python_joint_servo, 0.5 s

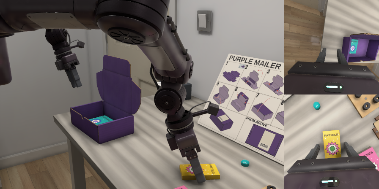R joints 95 72 -124 106 -54 -25 -20, 455 -415 858, 26 -22 -94, -65 -76 0, 81. L joints 79 66 -84 113 -68 -3 -49, 471 216 960, 18 -27 -95, -9 -96 26, 36. Torso joints 770. Base. Camera -92 -834 1269, 63 72 -30, 75 -66 -2
right.servo_j([1.661, 1.263, -2.167, 1.842, -0.948, -0.431, -0.346])
right.gripper.move(0.081)
left.servo_j([1.374, 1.149, -1.474, 1.971, -1.195, -0.050, -0.851])
left.gripper.move(0.036)
torso.move(0.770)
base.move(0.000, 0.000, 0.000)

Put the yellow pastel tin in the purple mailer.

right.servo_j([1.658, 1.261, -2.168, 1.838, -0.945, -0.429, -0.349])
right.gripper.move(0.054)
